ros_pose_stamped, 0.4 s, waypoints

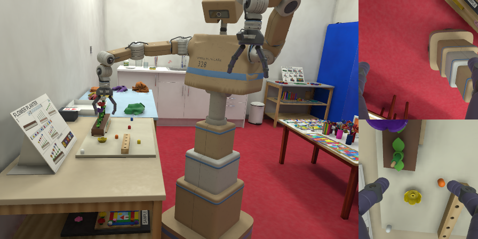R 482 -456 156, 3 3 -100, -82 58 -1, 77, tips 0 -47 146, 0 47 147. L 417 380 475, 0 0 -100, 0 -100 0, 126, tips 0 75 146, 0 -74 147. Base. Camera 1336 860 562, -73 -63 -27, -67 74 5
right_pose: {position: {x: 0.4816, y: -0.4557, z: 0.1557}, orientation: {x: -0.461, y: 0.887, z: 0.006, w: 0.020}}
right_gripper: {position: 0.0773}
right_thumb: {thumb_x: 0.0000, thumb_y: -0.0471, thumb_z: 0.1460}
right_index: {index_x: 0.0000, index_y: 0.0467, index_z: 0.1467}
left_pose: {position: {x: 0.4167, y: 0.3803, z: 0.4746}, orientation: {x: -1.000, y: 0.000, z: 0.001, w: 0.000}}
left_gripper: {position: 0.1261}
left_thumb: {thumb_x: 0.0000, thumb_y: 0.0745, thumb_z: 0.1460}
left_index: {index_x: 0.0000, index_y: -0.0741, index_z: 0.1465}
base: {forward: 0.0000, left: 0.0000, turn_left: 0.000}

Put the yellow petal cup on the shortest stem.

right_pose: {position: {x: 0.5218, y: -0.3986, z: 0.1059}, orientation: {x: -0.209, y: 0.971, z: 0.022, w: 0.114}}
right_gripper: {position: 0.0777}
right_thumb: {thumb_x: 0.0000, thumb_y: -0.0470, thumb_z: 0.1459}
right_index: {index_x: 0.0000, index_y: 0.0468, index_z: 0.1465}
left_pose: {position: {x: 0.4168, y: 0.3802, z: 0.4745}, orientation: {x: -1.000, y: 0.000, z: 0.001, w: 0.000}}
base: {forward: -0.0002, left: -0.0002, turn_left: 0.000}
